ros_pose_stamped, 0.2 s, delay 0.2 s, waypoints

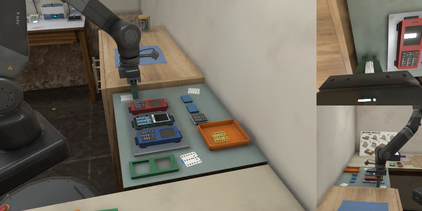R 439 -166 13, 5 -3 -100, -55 -84 0, 20. Camera -47 -774 469, 59 59 -55, 70 -71 -1
pose: {position: {x: 0.4390, y: -0.1655, z: 0.0126}, orientation: {x: 0.958, y: -0.284, z: 0.027, w: 0.007}}
gripper: {position: 0.0204}

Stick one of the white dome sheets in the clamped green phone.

pose: {position: {x: 0.4258, y: -0.1571, z: 0.0111}, orientation: {x: 0.958, y: -0.284, z: 0.027, w: 0.007}}
